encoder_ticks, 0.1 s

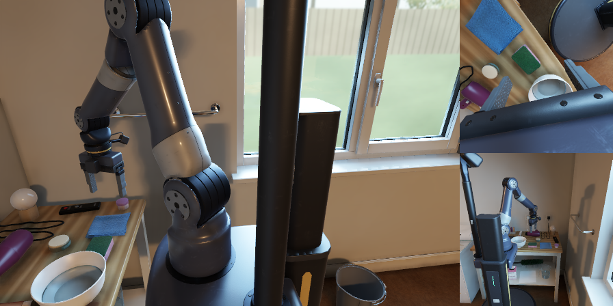R joints 42 23 105 0 52 -109, 331 -240 983, 0 0 -100, -93 38 0, 92. Torso joints 538. Camera 49 490 1378, -11 -92 -37, -99 12 -1
2521,2315,3242,2047,2634,803,92,538

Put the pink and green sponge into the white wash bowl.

2485,2403,3235,2046,2554,731,92,538
